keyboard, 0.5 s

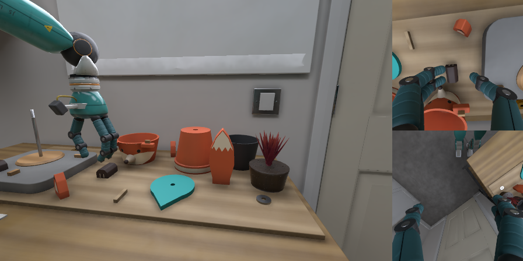R 316 -181 26, 0 100 0, -69 0 72, 126, tips 0 -75 146, 12 74 147, -12 74 147. L -248 154 424, 2 100 -2, -95 2 30, 45, tips 0 31 145, 12 -30 146, -12 -30 147. Base. Head 46 13. Camera 226, 0 22 97, 100 0 0

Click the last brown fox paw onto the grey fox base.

L> d14 f7 w12 q6
